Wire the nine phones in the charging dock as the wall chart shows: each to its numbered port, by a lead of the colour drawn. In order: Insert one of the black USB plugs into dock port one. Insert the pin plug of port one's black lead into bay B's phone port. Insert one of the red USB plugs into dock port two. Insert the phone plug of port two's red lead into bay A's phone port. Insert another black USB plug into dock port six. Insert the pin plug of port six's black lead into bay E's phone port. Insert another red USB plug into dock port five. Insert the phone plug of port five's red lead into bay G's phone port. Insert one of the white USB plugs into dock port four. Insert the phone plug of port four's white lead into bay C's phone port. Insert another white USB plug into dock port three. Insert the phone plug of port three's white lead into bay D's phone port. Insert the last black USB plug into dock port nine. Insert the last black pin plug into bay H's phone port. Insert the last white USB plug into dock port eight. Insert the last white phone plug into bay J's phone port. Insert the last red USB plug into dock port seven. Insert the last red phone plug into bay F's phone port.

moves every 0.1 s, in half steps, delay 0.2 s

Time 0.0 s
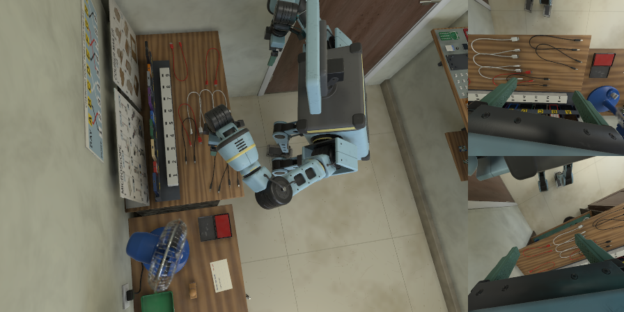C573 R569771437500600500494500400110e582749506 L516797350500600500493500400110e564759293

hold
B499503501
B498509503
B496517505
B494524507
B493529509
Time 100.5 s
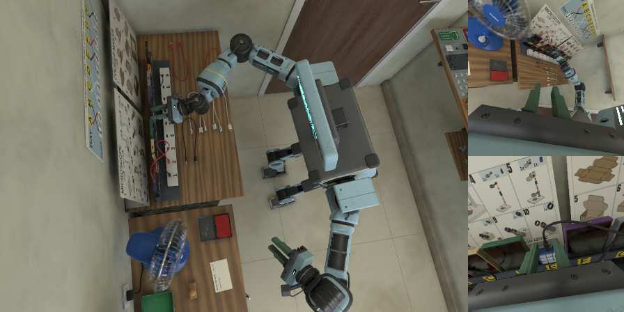C573 R448826387406531488488500599028e542798457 L560754253445554564519433572022e623794213

R536490505
R560480511
R579472512e525482542
R594468515e528478542
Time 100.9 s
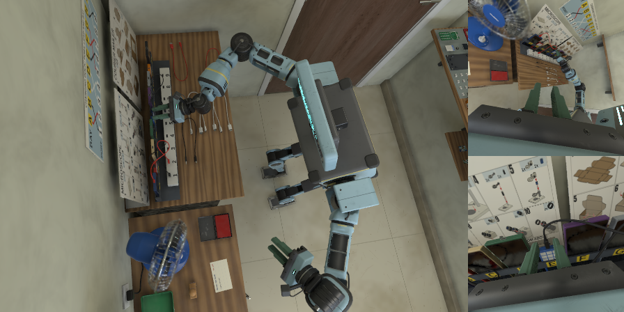C573 R453824388406531488488500599028e545797461 L560755253445554564519433572022e623794213

R601470519497502496500
R598478533493512487500
R593492551488524476500
R580506564483536464500
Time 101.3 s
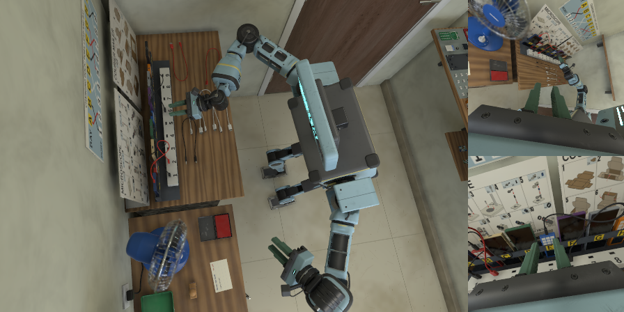C573 R474818391406533489489502599028e552793471 L560754253445554564519433572022e624794213

R557522572477544457500
R544532575473548452500
R540534575471548451500
R539532572470548453500
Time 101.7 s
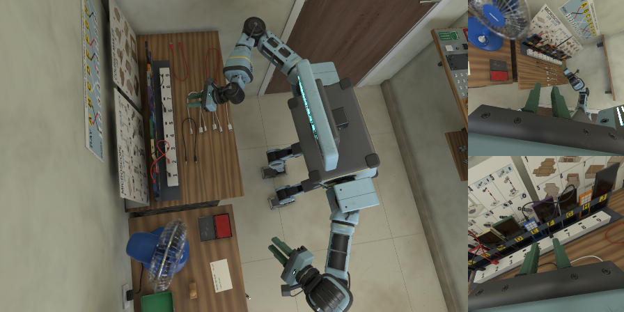C573 R489820405418556506518516597028e557792476 L560755253445554564519433572022e624794213

R541530569468548457500e529490526
R542530567466548457500
R542528567466546457500
R543530565464544457500
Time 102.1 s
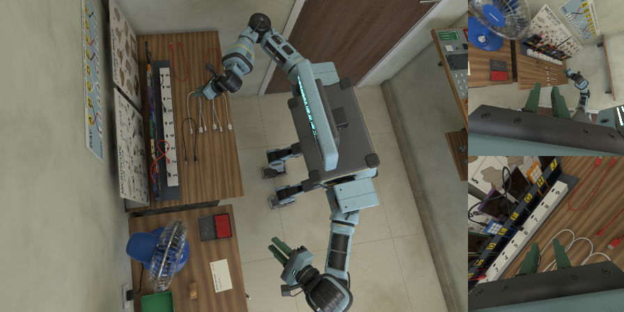C573 R498827420445582514556525579028e564790482 L560754253445554564519433572022e624794213

R542528562463544458500
R541524560459544461500
R542524558457544462500
R540524557459542463500
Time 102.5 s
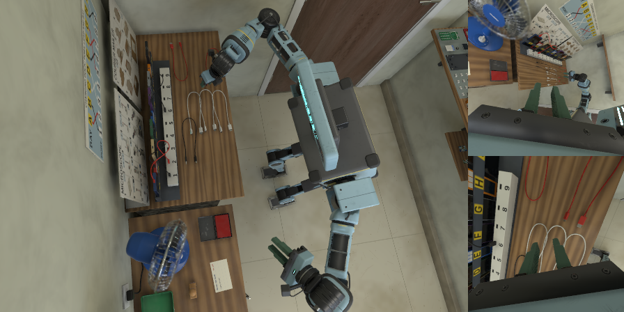C573 R508833433475597502585521548028e575792490 L560755253445554564519433572022e624794213

R539526556459540463500
R532536543464532470500
R521558524476522481500
R512566508488512489500
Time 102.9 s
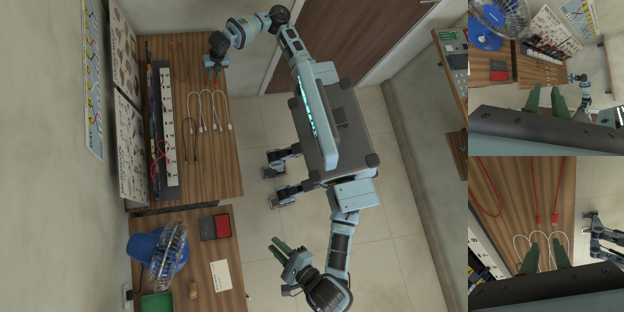C573 R516839445498597474599506515028e587793495 L560755253445554564519433572022e624794213

R504558500
R501538498
R501518498
hold
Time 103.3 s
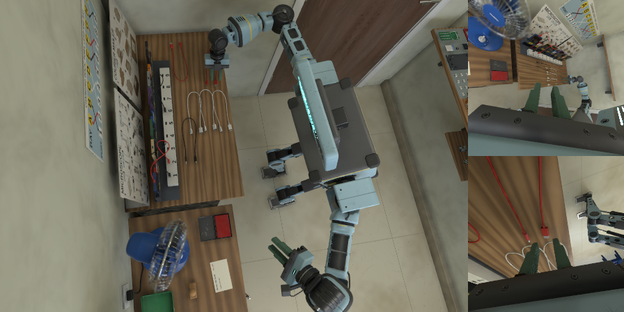C573 R518851447502594466600500507028e588794496 L560755253445554564519433572022e624794213

hold
R501512507508504502500
R502524513513510500500
R503528511512508499500
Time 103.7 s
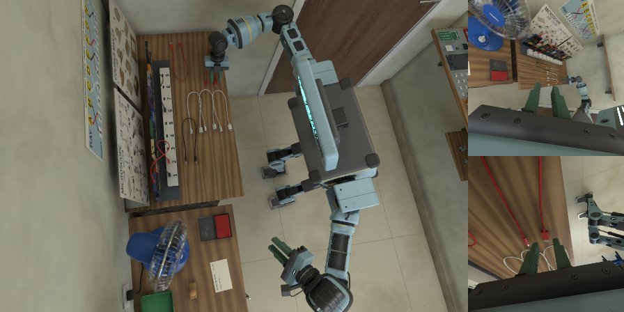C573 R518853447502594466600500507028e588794496 L560755253445554564519433572022e624794213

R500526504
R500520500
R500514500
hold
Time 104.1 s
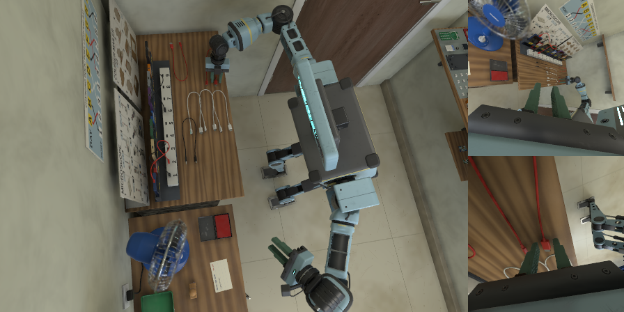C573 R519858449501596473600500502028e588795496 L560755253445554564519433572022e624794213

R500506500
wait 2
R500502500500500500472
hold
R500500500
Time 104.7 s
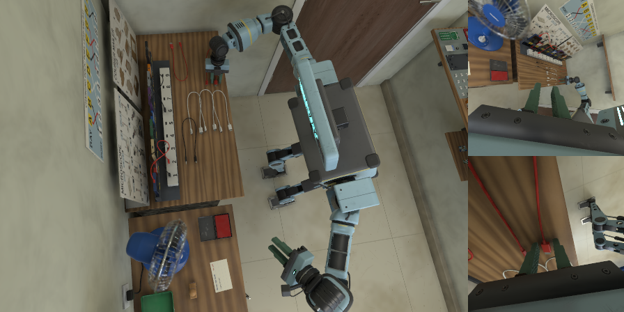C573 R519859449500596473600500502027e588795496 L560755253445554564519433572022e624794213

hold
hold
hold
hold
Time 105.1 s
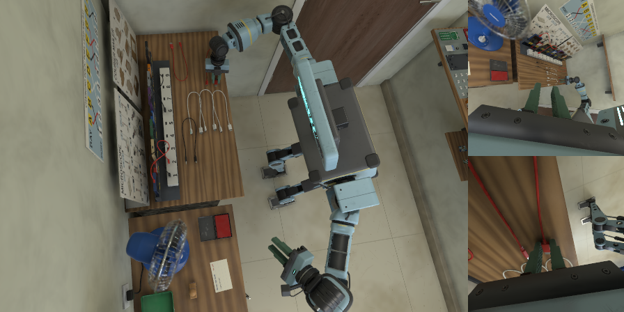C573 R519859449500596473600500502016e588795496 L560755253445554564519433572022e624794213

R502474496
R503444495
R504412493
R505392491500500504500
R502374488499498520500
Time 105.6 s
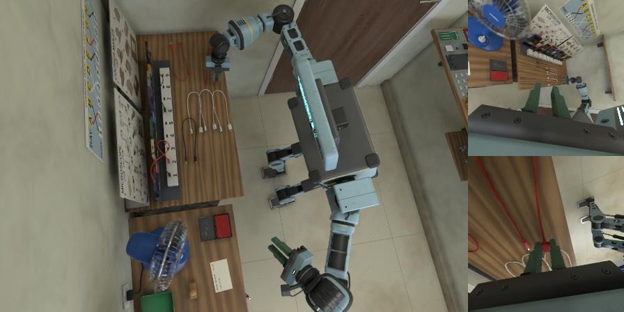C573 R519848448500596473600501502016e589794496 L560755253445554564519433572022e624794213

R499368484499494536500
R500368482501492546500
R501372480503492547500e523498508
R500378482503494547500e513500505
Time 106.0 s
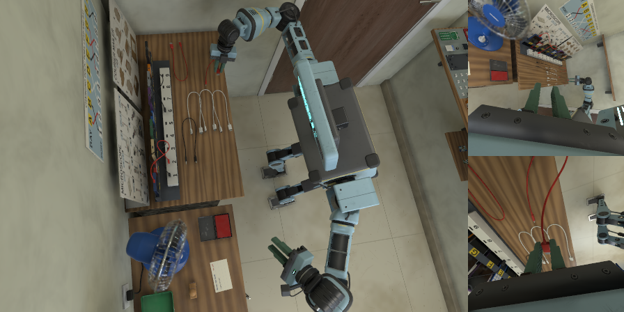C573 R520820445478594473597524506016e595791498 L560755253445554564519433572022e624794213

R500380482503496547500e505498503
R500380482505500547500
R501376480504504549500
R501374480503506551500
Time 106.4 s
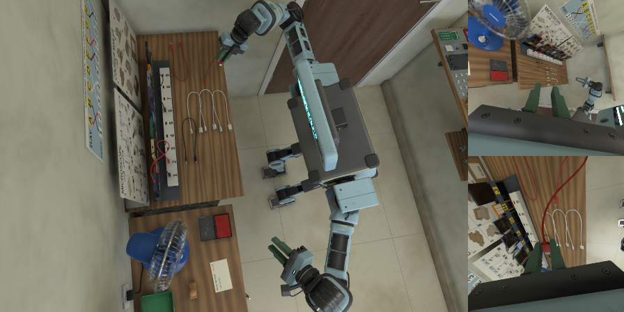C573 R520794441448582476583556510016e597790498 L560754253445554564519433572022e623794213

R501370480499508554500
R501372480496512555500
R501370476494514555500
R500382453492510554500e456472480
